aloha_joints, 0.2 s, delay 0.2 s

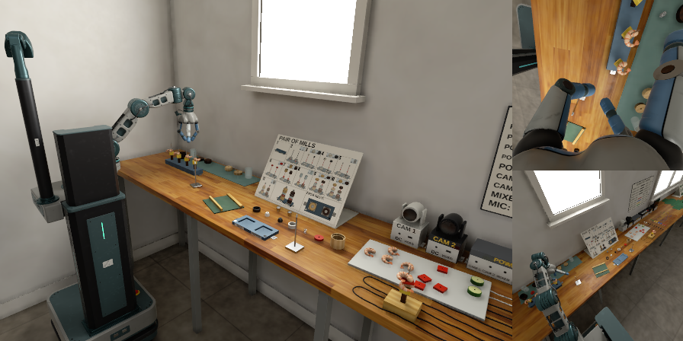R joints 85 17 35 49 9 98 12, -21 -605 1099, 3 3 -100, -53 -85 -4, 20, tips 0 -19 157, 124 0 138, 0 20 158, -124 0 139. Torso joints 587. Base. Camera -1661 413 1558, 68 -66 -33, -69 -72 2
[1.476, 0.300, 0.607, 0.854, 0.153, 1.716, 0.206, 0.12, 0.000, -0.019, 0.157, 0.124, 0.000, 0.138, 0.000, 0.020, 0.158, -0.124, 0.000, 0.139, 0.587, 0.000, 0.000, 0.000]

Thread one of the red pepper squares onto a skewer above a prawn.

[1.477, 0.300, 0.608, 0.853, 0.155, 1.717, 0.203, 0.12, 0.000, -0.019, 0.157, 0.123, 0.000, 0.139, 0.000, 0.020, 0.158, -0.124, 0.000, 0.138, 0.587, -0.088, 0.000, 0.005]
